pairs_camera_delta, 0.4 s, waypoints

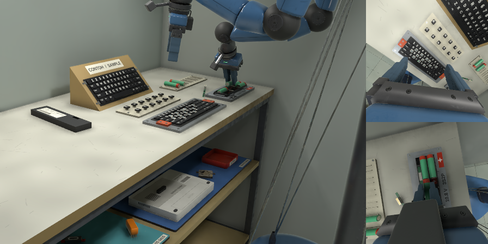R 191 -166 1729, 18 70 69, 87 21 -44, 17. L -33 -213 1345, -16 90 40, -6 -41 91, 94. Base. Camera 443, 7 -94 -32

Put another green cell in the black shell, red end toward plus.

R: position x=-2 y=+2 z=+1 rotation rx=+0.1 ry=-0.6 rz=-0.3 grip=-6 | L: position x=+0 y=+0 z=+0 | base forward=+0 left=+0 turn_left=+0.0
